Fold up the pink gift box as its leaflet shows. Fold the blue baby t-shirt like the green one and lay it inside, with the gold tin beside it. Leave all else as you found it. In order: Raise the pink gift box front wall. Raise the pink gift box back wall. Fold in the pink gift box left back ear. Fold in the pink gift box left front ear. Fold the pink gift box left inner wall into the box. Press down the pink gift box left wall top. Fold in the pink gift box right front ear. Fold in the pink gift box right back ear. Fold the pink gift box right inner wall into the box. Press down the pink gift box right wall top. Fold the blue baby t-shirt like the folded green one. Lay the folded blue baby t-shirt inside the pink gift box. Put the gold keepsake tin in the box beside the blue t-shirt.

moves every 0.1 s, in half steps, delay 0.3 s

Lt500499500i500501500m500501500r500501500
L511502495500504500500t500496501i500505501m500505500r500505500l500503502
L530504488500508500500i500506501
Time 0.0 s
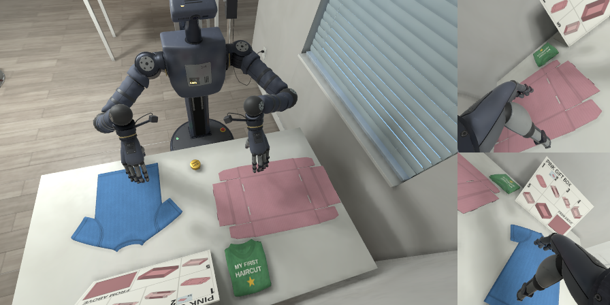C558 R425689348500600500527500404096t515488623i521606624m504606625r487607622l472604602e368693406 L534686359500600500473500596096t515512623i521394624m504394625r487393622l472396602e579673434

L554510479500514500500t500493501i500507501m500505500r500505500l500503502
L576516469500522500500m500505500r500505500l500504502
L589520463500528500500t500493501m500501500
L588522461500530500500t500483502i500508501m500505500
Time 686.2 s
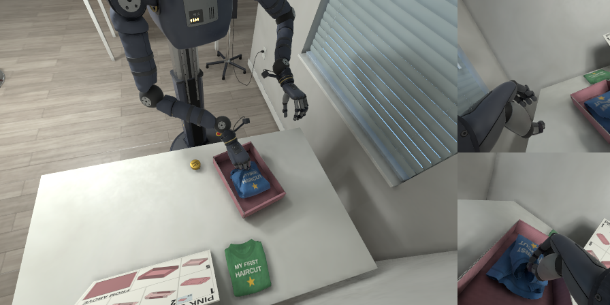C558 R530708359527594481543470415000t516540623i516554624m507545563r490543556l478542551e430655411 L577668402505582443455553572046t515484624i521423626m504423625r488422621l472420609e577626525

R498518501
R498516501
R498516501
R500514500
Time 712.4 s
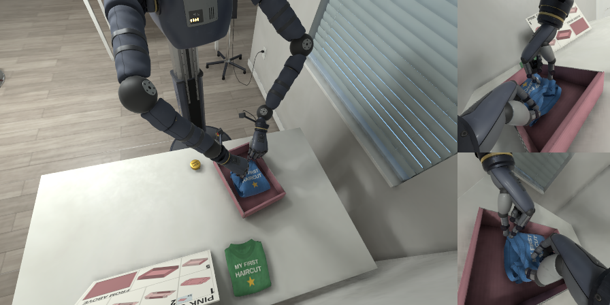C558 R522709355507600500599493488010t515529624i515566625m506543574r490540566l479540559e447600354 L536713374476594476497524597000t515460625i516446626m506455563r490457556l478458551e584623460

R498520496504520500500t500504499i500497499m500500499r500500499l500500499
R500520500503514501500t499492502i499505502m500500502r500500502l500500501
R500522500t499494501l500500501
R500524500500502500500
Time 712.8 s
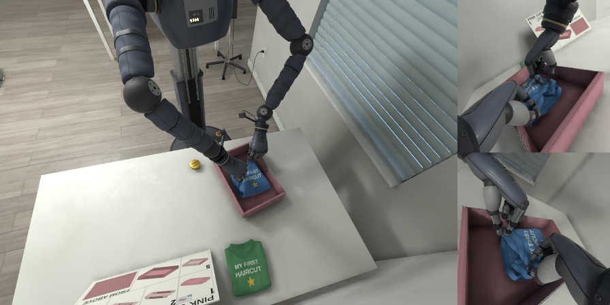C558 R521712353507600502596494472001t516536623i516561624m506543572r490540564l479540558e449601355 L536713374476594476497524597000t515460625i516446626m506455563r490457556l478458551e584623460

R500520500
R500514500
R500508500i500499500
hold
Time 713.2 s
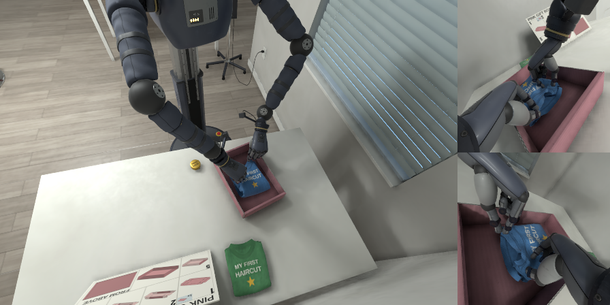C558 R521717353507600503593495464009t515530624i515565626m506543574r490540566l478539559e450605357 L536713374476594476497524597000t515460625i516446626m506455563r490457556l478458551e584623460

hold
Rt500498501
Ri499499499
hold
hold
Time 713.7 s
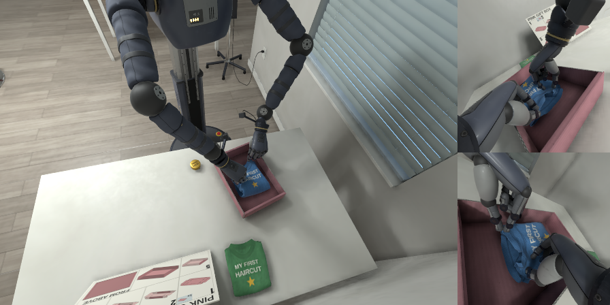C558 R522719353507600503593495464009t515530624i515565626m506543574r490540566l478539559e450607358 L536713374476594476497524597000t515460625i516446626m506455563r490457556l478458551e584623460

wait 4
Rt500498500
hold
Ri499500501
Rt500498501
hold
hold
Rt500497500
Ri499501499
hold
hold
hold
R498504501
Rt500503500i500497500
Rt501508498i501493498m500500497r500500498l501500498
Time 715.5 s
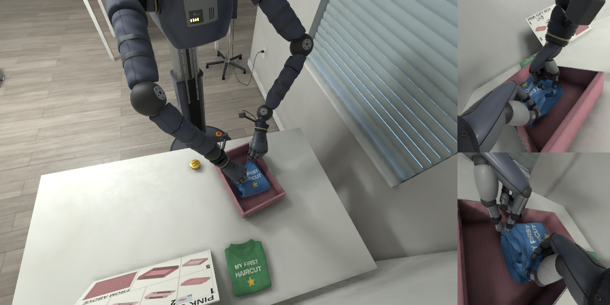C558 R522719353507600503593495464010t515529624i515564625m506543574r490540566l478539559e450607358 L536713374476594476497524597000t515460625i516446626m506455563r490457556l478458551e584623460

Rt501512497i502488497r500500497
Rt501509498i501492498m500500497l501501497
Rt500502500i500498500m500500497r500500497
Rt500498501i500502501m500500497r500500497l500500498
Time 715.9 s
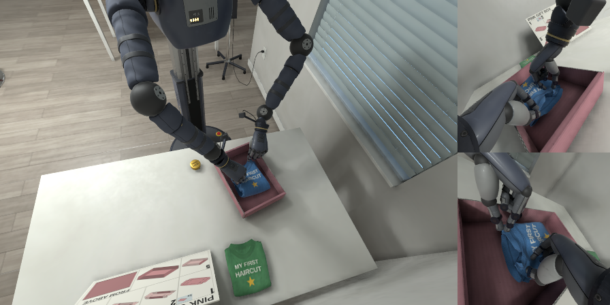C558 R521719353507600503593495464003t515534623i516560624m506543573r490540565l479539559e450607358 L536713374476594476497524597000t515460625i516446626m506455563r490457556l478458551e584623460

Rt500497501m500500497l500500498
Ri499502501r500501498
R499502498t499499500i499501500m500501500r500501500
Rt500505499i501495499
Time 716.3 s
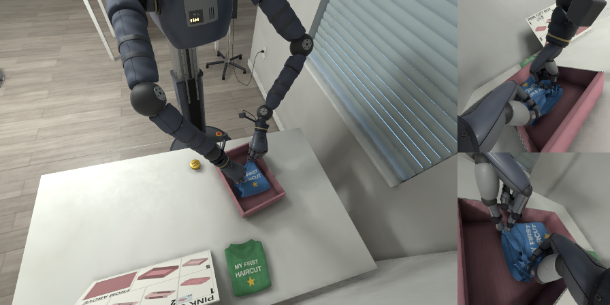C558 R521720353507600503593495464000t516538623i516556624m507544569r490540561l479540556e450608358 L536713374476594476497524597000t515460625i516446626m506455563r490457556l478458551e584623460

R500504500t501511497i502489496m500500499r499501499l500501499
Rt501511497i502488496m500500497r500501498l500501498
Rt501511496r500501497
Ri502488495m500500497l500501498
Rm500500497r500501498l500501498
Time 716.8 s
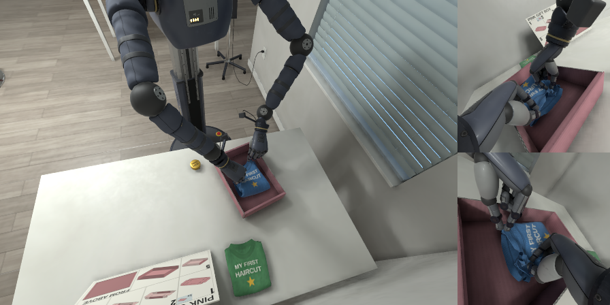C558 R521720353507600503593495464000t516539622i517556624m507544568r490541561l479540555e450608358 L536713374476594476497524597000t515460625i516446626m506455563r490457556l478458551e584623460

Rr499501498
Rm500501498
R500504500
hold
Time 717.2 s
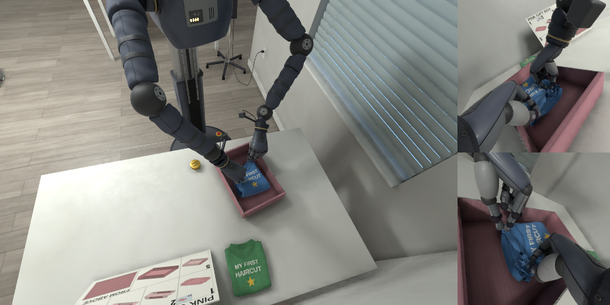C558 R521720353507600503593495464000t516540622i517555624m507544564r490542558l478542552e450608358 L536713374476594476497524597000t515460625i516446626m506455563r490457556l478458551e584623460

hold
hold
R498500501
R499496503499500498500
R497494504500500496500
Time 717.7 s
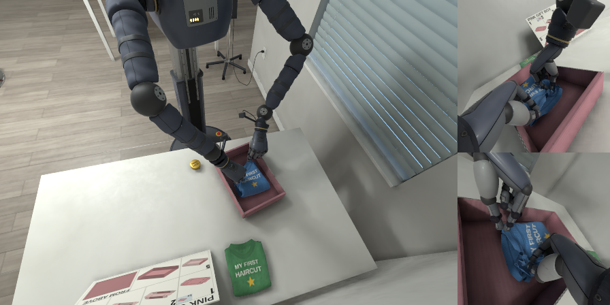C558 R521720353507600503593495464000t516540622i517555624m507545563r490543556l478542551e450608359 L536713374476594476497524597000t515460625i516446626m506455563r490457556l478458551e584623460

R497490504499500494500
R497488504499500494500
R498486505499500494500
R497486504499500494500
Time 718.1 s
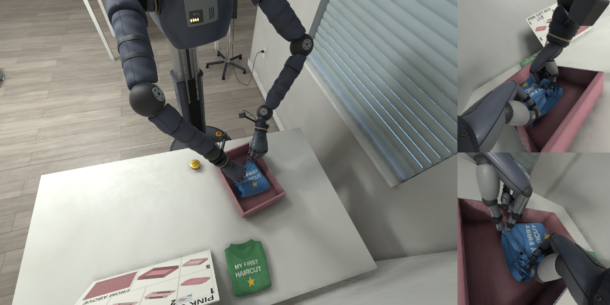C558 R521719353508600503593493464000t516540622i517555624m507545563r489543556l478542551e449608358 L536713374476594476497524597000t515460625i516446626m506455563r490457556l478458551e584623460

R497486504499500494500
R497490504
R497494504500500496500
hold
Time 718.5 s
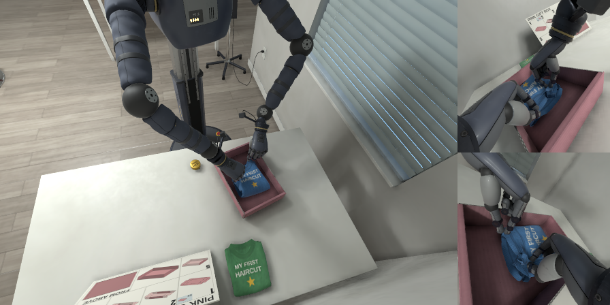C558 R521717354513599502593489464000t516540622i517555624m507545563r489543556l478542551e444608357 L536713374476594476497524597000t515460625i516446626m506455563r490457556l478458551e584623460

hold
hold
hold
hold
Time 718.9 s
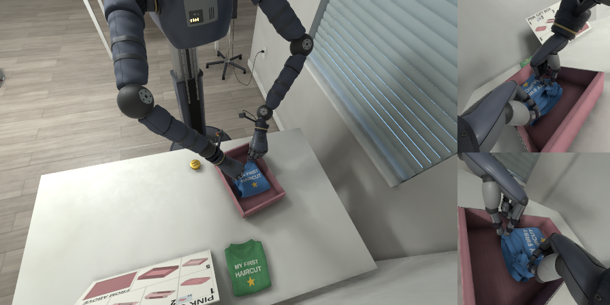C558 R520715355516599502592486464000t516541622i517555624m507545563r489543556l478542551e441608356 L536713374476594476497524597000t515460625i516446626m506455563r490457556l478458551e584623460

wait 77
R500498500
R498494501
R498490501
R497486504
R497484504
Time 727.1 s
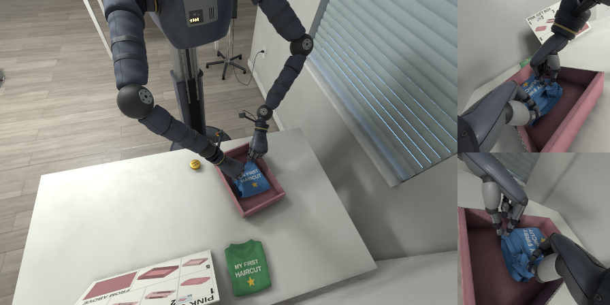C558 R521715355516599502592486464000t516541622i517555624m507545563r489543556l478542551e442608356 L536713374476594476497524597000t515460625i516446626m506455563r490457556l478458551e584623460

R496486502
R498490501
R498492501
hold
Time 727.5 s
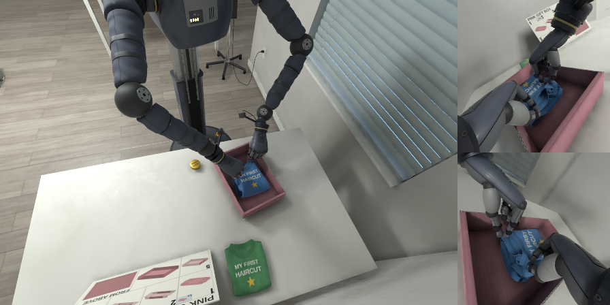C558 R520713355516599502592486464000t516541622i517555624m507545563r489543556l478542551e441606355 L536713374476594476497524597000t515460625i516446626m506455563r490457556l478458551e584623460

R500498500
hold
hold
hold
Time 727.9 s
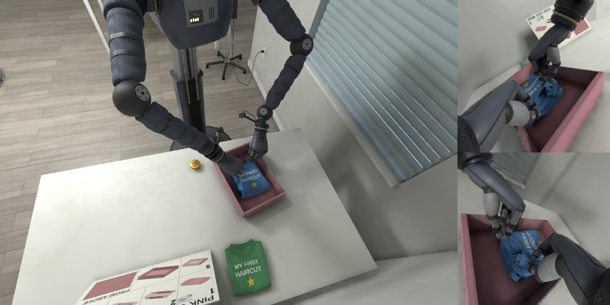C558 R520711355516599502592486464000t516541622i517555624m507545563r489543556l478542551e441604354 L536713374476594476497524597000t515460625i516446626m506455563r490457556l478458551e584623460

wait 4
R495500504498502501500 L500498500
R493500508498506501500
R491500509498508501500 L500498500
R492500506498508501500
R492500506496506502500 L500498500
R494502507496506502500
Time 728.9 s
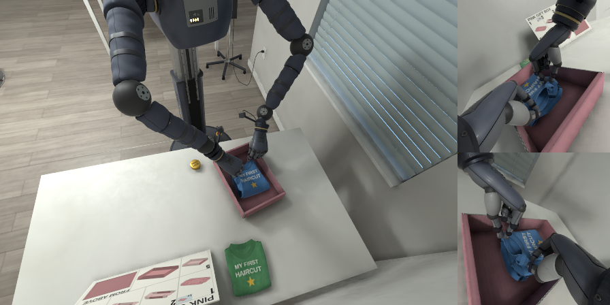C558 R519711356516599501591486462000t516541622i517555624m507545563r489543556l478542551e441603354 L536712374476594476497524597000t515460625i516446626m506455563r490457556l478458551e584623460

R494502505498508501500
R495502504498508501500
R497504504
R497506504e493512503 L500504500
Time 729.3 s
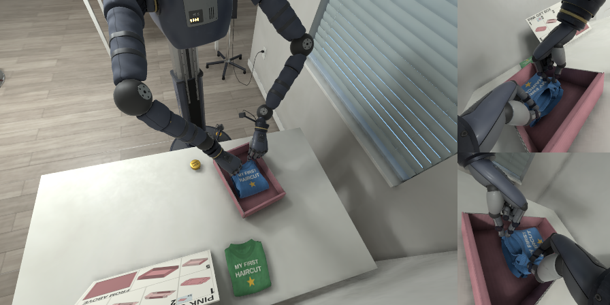C558 R517711357515599498589486458000t516541622i517555624m507545563r489543556l478542551e442603354 L536712374476594476497524597000t515460625i516446626m506455563r490457556l478458551e584623460

R496510502e486518504 L501508502
R496514502e487520506 L498510501
R499516503e492518506 L496510502
R499516503e496516506 L498510501
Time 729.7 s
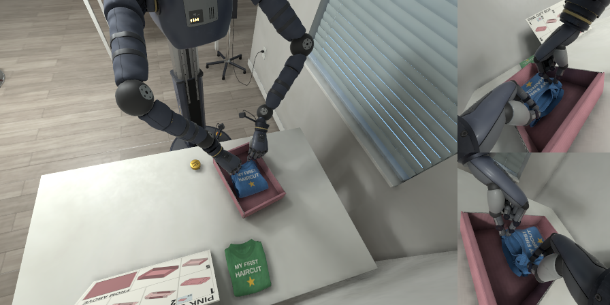C558 R517711358514599496588486455000t516541622i517555624m507545563r489543556l478542551e442604355 L536712374476594476497524597000t515460625i516446626m506455563r490457556l478458551e584623460

R500510500 L501508502
hold
hold
hold
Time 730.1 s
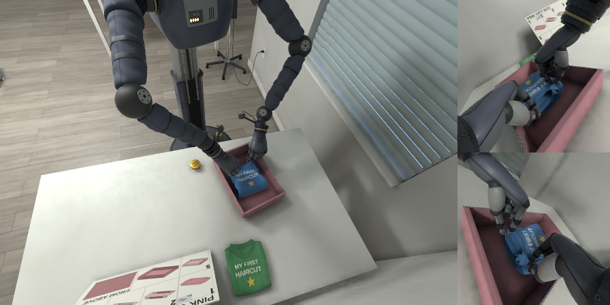C558 R516715358514599496588486455000t516541622i517555624m507545563r489543556l478542551e441608356 L535715375476594476497524597000t515460625i516446626m506455563r490457556l478458551e583625460

Lt502480492i504520492
Rt500505498i501493497m500500502r500500502l500499501 Lt501487495i502514495m500500502r500501502l500501501
Rt499496500i499503500m500499506r501497504l501497503 Lt500499498i500501498m500501507r500502506l501502503
Rt499489502i499509502m500497508r500498506l501498507 Lt500508499i499492499m500500508r500501506l500501505
Rt499487502i499511502m499499508r500499504 Lt500509499i499490499m500500506r500502508l501501504
Rt499491502r500500503l500500504 Lt500510500i499490500
Ri499503500m500501503r500500502 Lt500504500i499496500m500500502l500500502
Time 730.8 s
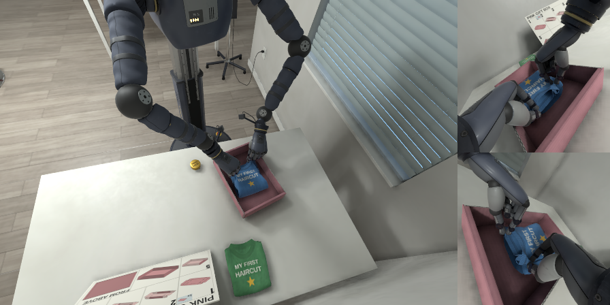C558 R516715358514599496588486455000t516540622i516555624m507545565r490542558l478541552e441608356 L536715375476594476497524597000t515461625i516447626m506456565r490458558l478459552e582625460

Rm500500502r500500502l500500502 Lm500500502l500500502
Rr500500502 Li500501500
Rr500500502 Ll501501502
Lm500501501l500500501
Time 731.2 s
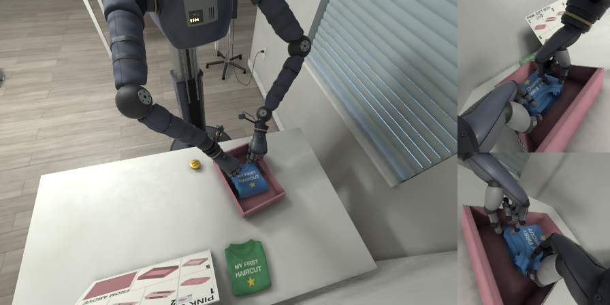C558 R516715358514599496588486455011t515528624i516566626m506544572r490540563l478539558e441608356 L536715375476594476497524597008t515469624i515437625m506456571r490460565l479460556e582625460

Rr500500501 Ll500500501
Ll500500501
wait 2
R500492500 L500492500
R500484500 L498486501
R498480501 L500482500
R498480501 L498480501
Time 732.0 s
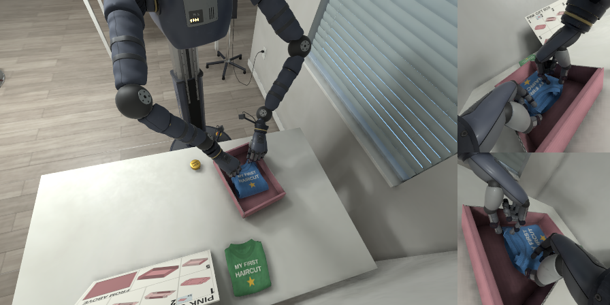C558 R516715358514599496588486455011t515528625i515565625m506543574r490540566l478539560e441608356 L536715375476594476497524597007t515469624i515438625m506457574r490460566l479461560e582625460

R498478501 L501480502
R497478499 L501478502
R496478500501502497500e492482493 L502478504497500499500
R492478502503504492500e481488493 L503476505494498501500
